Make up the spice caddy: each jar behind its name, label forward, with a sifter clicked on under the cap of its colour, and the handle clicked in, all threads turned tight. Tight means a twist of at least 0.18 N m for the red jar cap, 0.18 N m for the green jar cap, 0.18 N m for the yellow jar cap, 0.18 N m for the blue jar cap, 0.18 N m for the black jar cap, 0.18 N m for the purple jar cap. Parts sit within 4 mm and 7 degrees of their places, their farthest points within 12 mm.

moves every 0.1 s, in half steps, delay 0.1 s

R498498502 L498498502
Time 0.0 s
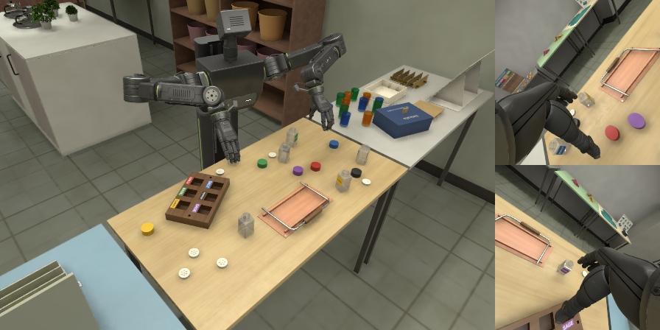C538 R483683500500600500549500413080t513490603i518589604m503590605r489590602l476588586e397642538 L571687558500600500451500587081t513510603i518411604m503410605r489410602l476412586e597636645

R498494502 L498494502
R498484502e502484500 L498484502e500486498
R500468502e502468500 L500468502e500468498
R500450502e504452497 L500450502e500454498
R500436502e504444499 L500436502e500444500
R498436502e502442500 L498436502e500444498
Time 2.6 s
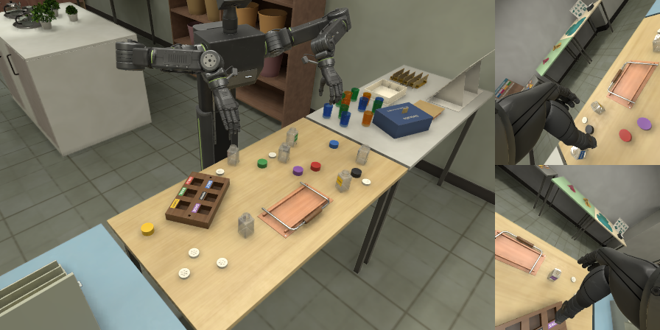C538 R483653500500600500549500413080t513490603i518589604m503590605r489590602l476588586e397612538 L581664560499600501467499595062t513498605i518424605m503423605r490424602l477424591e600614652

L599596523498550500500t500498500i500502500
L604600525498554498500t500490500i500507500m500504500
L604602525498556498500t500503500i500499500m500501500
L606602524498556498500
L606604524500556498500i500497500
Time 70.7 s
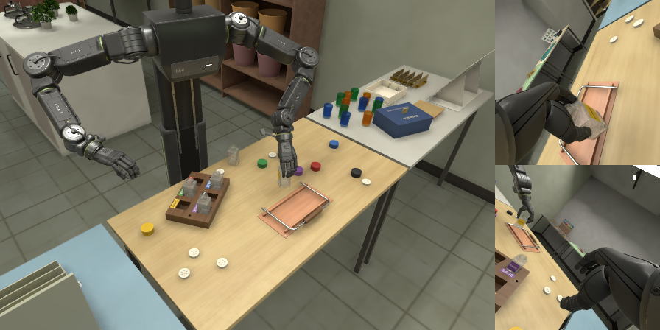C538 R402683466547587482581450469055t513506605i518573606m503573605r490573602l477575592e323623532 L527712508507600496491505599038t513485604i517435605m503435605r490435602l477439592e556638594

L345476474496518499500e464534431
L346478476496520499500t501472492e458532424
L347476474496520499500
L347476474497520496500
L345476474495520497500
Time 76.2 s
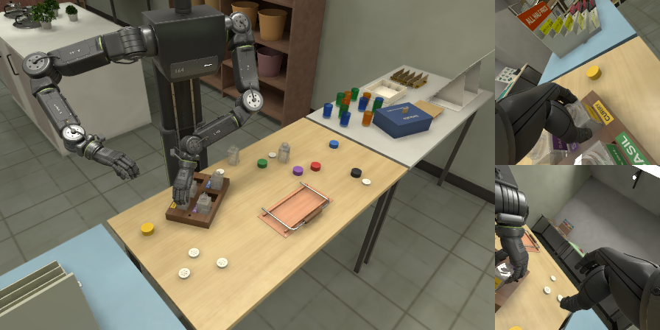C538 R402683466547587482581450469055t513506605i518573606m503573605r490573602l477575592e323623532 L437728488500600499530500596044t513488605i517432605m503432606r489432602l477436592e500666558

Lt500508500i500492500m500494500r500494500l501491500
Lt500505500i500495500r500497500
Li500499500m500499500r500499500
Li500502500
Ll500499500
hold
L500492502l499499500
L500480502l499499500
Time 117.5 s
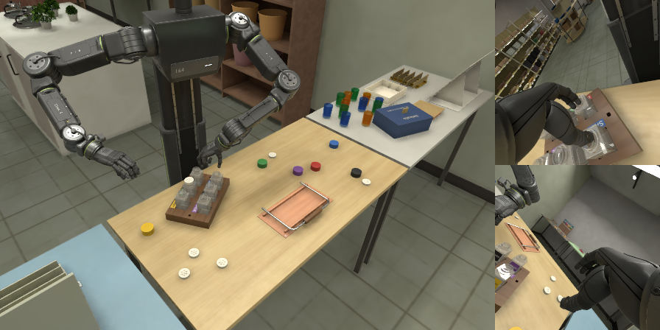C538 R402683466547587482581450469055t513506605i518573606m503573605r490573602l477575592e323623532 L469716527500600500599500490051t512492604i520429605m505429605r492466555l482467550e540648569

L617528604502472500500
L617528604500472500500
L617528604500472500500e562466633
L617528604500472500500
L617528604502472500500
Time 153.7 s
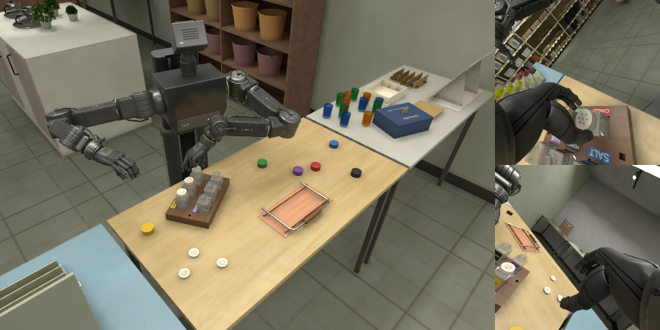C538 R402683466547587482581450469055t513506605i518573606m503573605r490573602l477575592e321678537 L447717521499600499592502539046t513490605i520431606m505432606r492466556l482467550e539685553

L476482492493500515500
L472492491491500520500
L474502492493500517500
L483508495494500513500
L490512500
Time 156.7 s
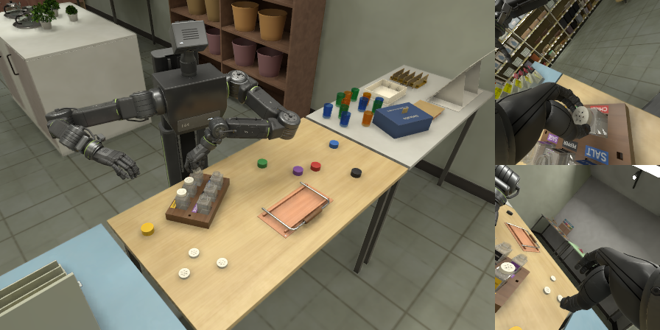C538 R402683466547587482581450469055t513506605i518573606m503573605r490573602l477575592e321678537 L447720521500600500592500539028t513480604i520440605m505440605r492466553l482467548e539687554

L500488502t500485496i499508498m500508498r500500498
Lt500494499i499504500m500504500r500500498l500500498
Lt500499500i499501500m500502500r500500498l500500498
Lt500501500i499500500m500501500r500499498l500499499
Lt500499500r500499501l500499501
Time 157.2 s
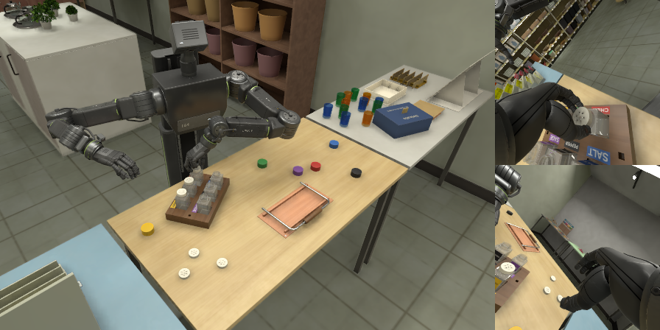C538 R402683466547587482581450469055t513506605i518573606m503573605r490573602l477575592e321678537 L447719521500600500592500539032t513483605i520439605m505439606r492466550l482467545e538686554

Lr500500502l500500502
Lt501493499i500503500m500503499
Lt501488498i500505499m500505498r499500500l500500499
Lt501491498i500504499r500500499
L501504504t500498500i500501500m500501500l500500499
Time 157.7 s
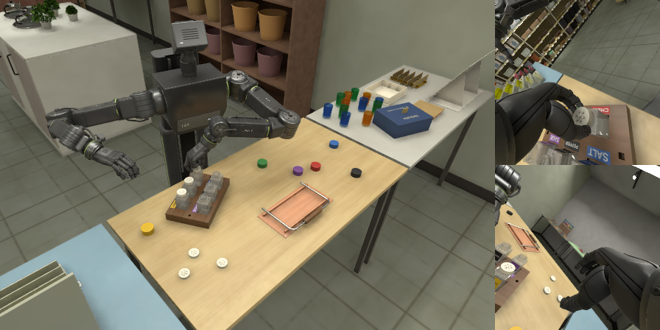C538 R402683466547587482581450469055t513506605i518573606m503573605r490573602l477575592e321678537 L447719521500600500592500539030t513482605i520440605m505440605r492466551l482467546e538686554

L501508504t500502500i499499500m500499500r501500500l500500501
L501510504t500503500i499498500m500498500r500500501
Lt500503500i500497500m500497500
Lt500503500i500497500m500497500
Lt500505500i500494500m500494500
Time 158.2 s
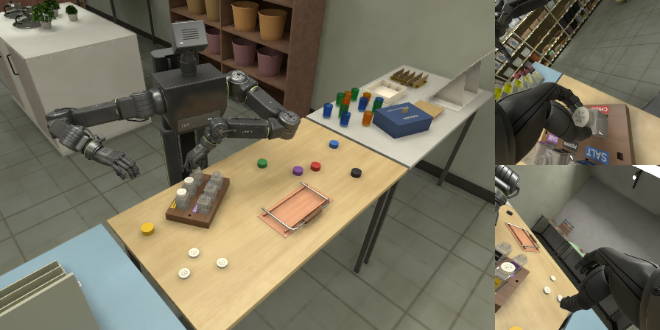C538 R402683466547587482581450469055t513506605i518573606m503573605r490573602l477575592e321678537 L447720521500600500592500539038t513487605i520436605m505436606r492466552l482467547e538687554

Lt500506500i500494500m500493500r500500502l500500501
Lt500504500m500495500
Ll500500501
Lr500500502l500500501
Ll500500501
Ll501501502
R502496502i499500500r500499500l500499500 L502492502
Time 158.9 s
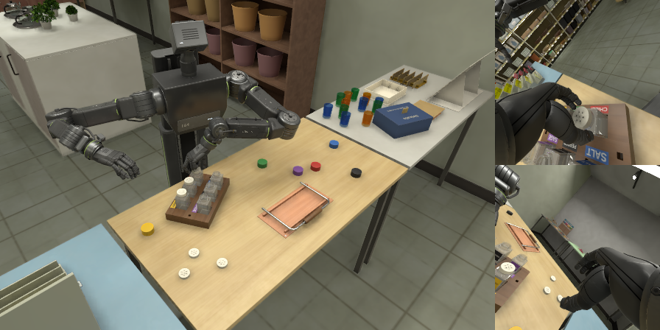C538 R402683466547587482581450469055t513506605i518573606m503573605r490573602l477575592e321678537 L447720521500600500592500539049t513492605i520430605m505430605r492466555l482467549e538687554

R506490501500500502500t500509500i499496500m500497500 L505480503
R517494495501500504500t500501500i500499500m500498500l500499500e506498477 L522466508498502502500
R532510486503500508500t500508500i500496500m500497500e511498459 L549452516497504505500e543472537
R552534473504500513500t500497500i500500499m500501500e520492440 L583448524495508509500e571474573
R572558461507498519500m500501500e527478420 L615448533494510513500
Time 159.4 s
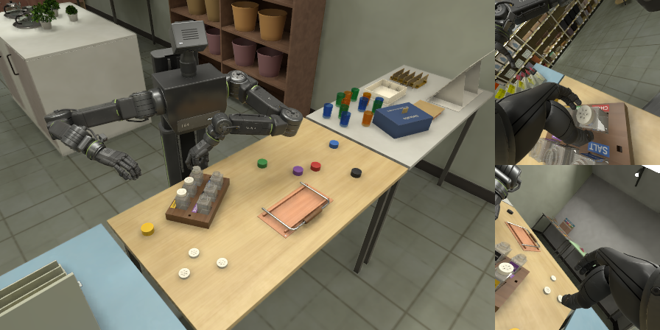C538 R406685464544588484583453469046t513511605i518570605m503570605r490572602l477573592e322677531 L453714523498600499593503537049t513492605i520430605m505430605r492466555l483468550e544684559

R589576452508498523500i500502500m500501500e540464404 L637454541495512517500
R599588448508498525500 L648456545495514519500
R602594446509500527500 L652458545495510519500
R604598443509500529500e589398379 L652458545493502519500
R604600443509498529500e617378376 L652460547493490519500
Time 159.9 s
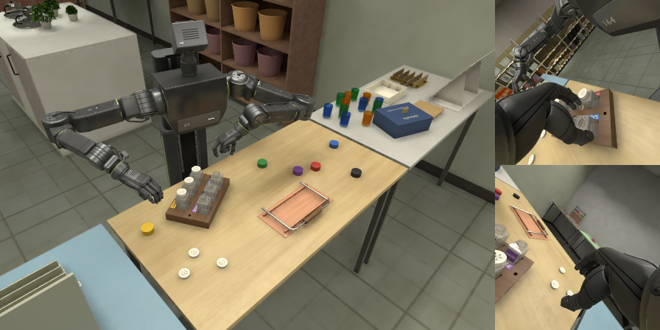C538 R425702453528595491590470467051t513507605i517572605m503571605r490572602l477573592e333666510 L481705531485599495594516531049t513492605i520430605m505430605r492466555l483468550e560682590

R602598442507498529500e646378379 L654460546493478519500
R599598440507500529500e668398390 L654460548493468517500
R599598438507502529500e684434399 L653458549493458517500
R598594443507500527500e682466416 L651458549491450518500
R591586450506500523500e665496435 L650458547491442516500
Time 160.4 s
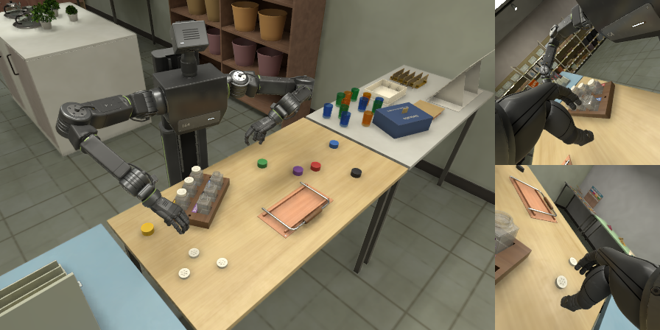C538 R444722442509600498594491467052t513507605i517572605m503571605r490572602l477573592e364647488 L511697540474595485582530549049t513492605i520430605m505430605r492466555l483468550e561673626

R573574463503500518500e636510454 L650458547488436514500
R549558477502500510500e601510472 L648458547486432513500
R525540490e567502486 L644458548486428511500
R510522496498500502500e537500494 L640460547484424511500
L627464543485426509500
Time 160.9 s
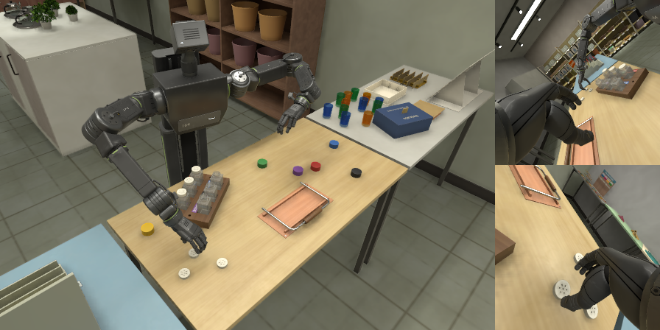C538 R454733437500600500595500467052t513507605i517572605m503571605r490572602l477573592e384648483 L541688548477591464548543577049t513492605i520430605m505430605r492466555l483468550e548659653

L610470538487434506500e447482560
L586476530490448504500e461500545
L560482520492464501500e476512528
L537488512494476501500
hold
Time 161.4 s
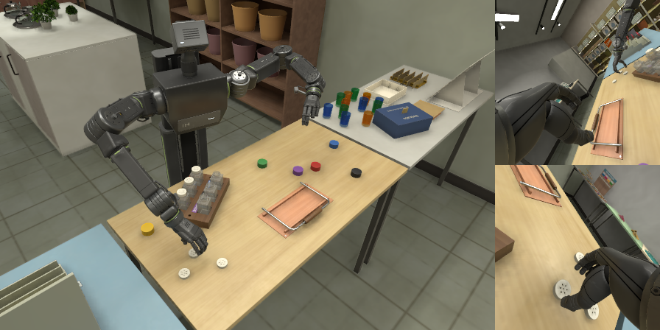C538 R454734437500600500595500467052t513507605i517572605m503571605r490572602l477573592e385648482 L559684553489587451518550585049t513492605i520430605m505430605r492466555l483468550e540657662

hold
L498498502
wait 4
L494498501
hold
hold
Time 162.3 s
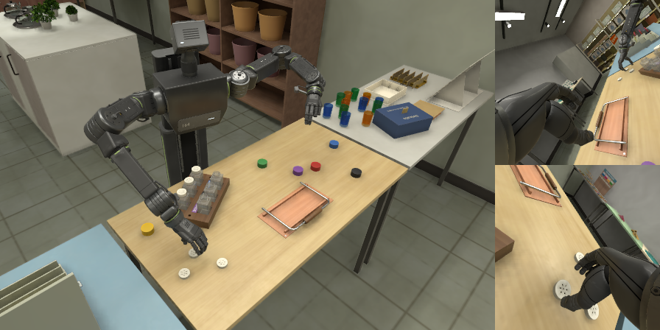C538 R454734437500600500595500467052t513507605i517572605m503571605r490572602l477573592e385648482 L559683554490586451516550585049t513492605i520430605m505430605r492466555l483468550e540657662

hold
L498500500
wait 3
Rt500496500i501505501m500503500r500494499l500499500
Rt500489500i501511501m501509501r500477490l502485500
Rt500485499i502512500m501514501r501463471l504468489
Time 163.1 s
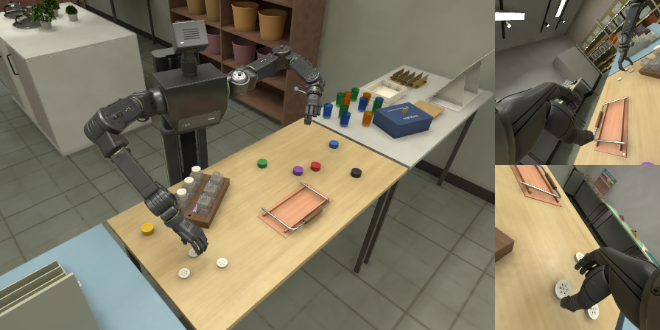C538 R454734437500600500595500467061t513503605i518578607m504575606r490563600l478569592e385648482 L559683553490586451516550585049t513492605i520430605m505430605r492466555l483468550e540657662

Rt500486498i502511498m502514500r502470459l505462468
Rt500492498m501510499r501486465l503477461
Rl501493473
Rl500501488
hold
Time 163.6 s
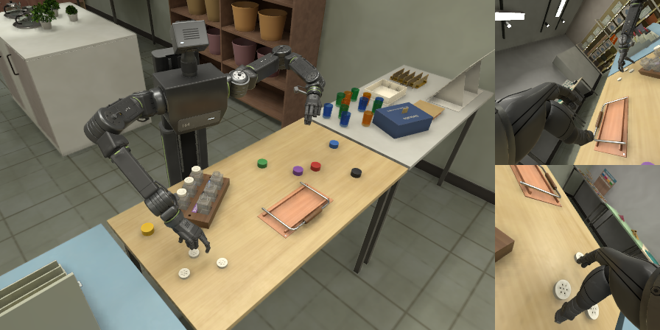C538 R454734437500600500595500467080t513490603i520589604m505590605r491533556l482533553e385648482 L559683553490586451516550585049t513492605i520430605m505430605r492466555l483468550e540657662

R498502500t500510502i500494501m500494500l500500497
R498510500t500516502i500489501m500489500e514500498
R498524500t500516501i500488500m500488500e530498497
R496534501i500489500m500488500e542496497
R494530499t500503500i500498500m500497500e534498498
